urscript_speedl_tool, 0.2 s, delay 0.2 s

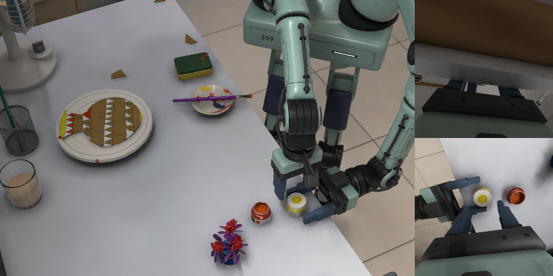R 152 1096 820, 0 100 0, -92 0 -39, 59. L 168 1145 805, -91 0 -42, 42 0 -91, 64. Camera 1910, -2 75 66, 100 3 0

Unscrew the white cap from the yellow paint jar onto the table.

speedl(in_tool([0.000, 0.000, 0.000, 0.00, 0.00, 0.00]), a=5) # right
rq_move(94) # right
speedl(in_tool([0.000, 0.000, 0.000, 0.00, 0.00, 0.00]), a=5) # left
rq_move(81) # left
